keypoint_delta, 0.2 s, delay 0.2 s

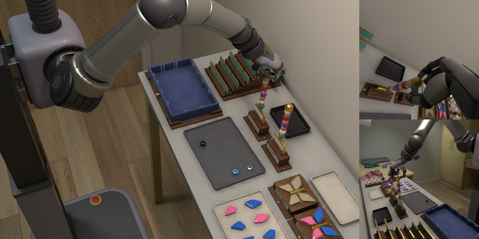R 243 877 936, 0 100 0, 100 0 -6, 9, tips 14 23 90, 15 53 91, 6 37 61, -8 34 55. Base. Camera 1088, 0 75 67, 100 0 0

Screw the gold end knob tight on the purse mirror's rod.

R500500501514500511484500486t501512496i502488495m500500496r500500496 B500500500
